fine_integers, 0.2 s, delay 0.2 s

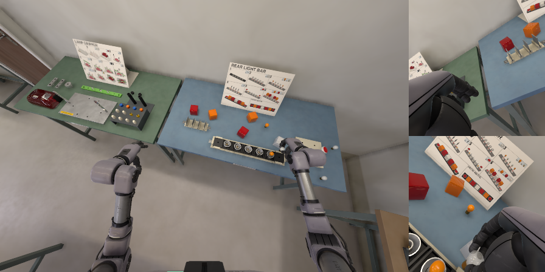R 480 -463 124, 1 0 -100, 99 -11 1, 16, tips 15 32 124, 22 62 125, 5 63 125, -12 43 56, -28 40 51. L 400 309 232, 0 0 -100, -100 0 0, 96, tips 15 12 123, 26 -105 124, 5 -106 125, -16 -106 122, -40 -102 103. Base. Head 0 66. Camera 220 0 892, 41 0 -91, 0 -100 0
48008,-46315,12353,23369,20928,44,1571,1508,3196,12365,2184,6248,12500,500,6284,12504,-1175,4260,5564,-2772,4003,5082,40022,30949,23153,-22214,22209,13,9600,1502,1200,12308,2592,-10546,12443,500,-10622,12529,-1612,-10633,12168,-3973,-10203,10318,0,0,0,8,11492

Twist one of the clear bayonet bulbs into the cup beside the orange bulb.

49082,-37635,11999,19835,24357,137,88,1822,6087,11082,2084,4657,11903,500,4682,11793,-1165,4264,5556,-2751,4010,5076,40031,30942,23157,-22221,22213,-2,9600,1500,1194,12310,2592,-10540,12445,500,-10616,12531,-1611,-10632,12168,-3972,-10201,10319,9,-2,-1,12,11492
